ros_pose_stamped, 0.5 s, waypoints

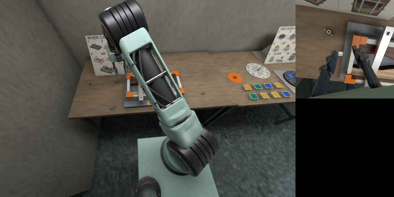R 576 263 982, -1 -1 -100, 40 -92 0, 46. Base. Head -5 58. Camera -11 129 1552, 53 -5 -85, -9 -100 0
pose: {position: {x: 0.5762, y: 0.2632, z: 0.9817}, orientation: {x: 0.979, y: 0.204, z: -0.004, w: 0.002}}
gripper: {position: 0.0464}
base: {forward: 0.0000, left: 0.0000, turn_left: 0.000}
head: {pan: -0.086, tilt: 1.011}

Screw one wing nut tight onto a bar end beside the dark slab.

pose: {position: {x: 0.6121, y: 0.3378, z: 0.9373}, orientation: {x: 0.947, y: 0.321, z: 0.000, w: 0.001}}
base: {forward: 0.0000, left: -0.0001, turn_left: 0.000}
